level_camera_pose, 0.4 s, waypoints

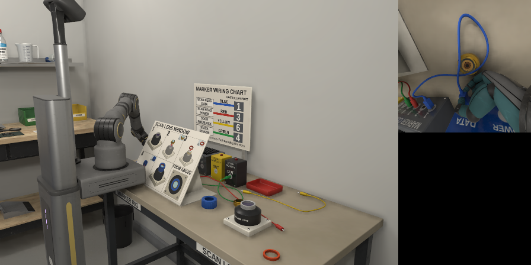R -206 489 1700, 89 8 -44, -9 100 -1, 4, tips 14 27 91, 15 49 92, 5 38 52. Base. Camera 531, 0 21 98, 100 0 0
R449622675589508456491600499004t500500500i500500500m500500500 B500500500

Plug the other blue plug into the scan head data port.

R450622677589508456491600499000t502520487i504481486m500500501
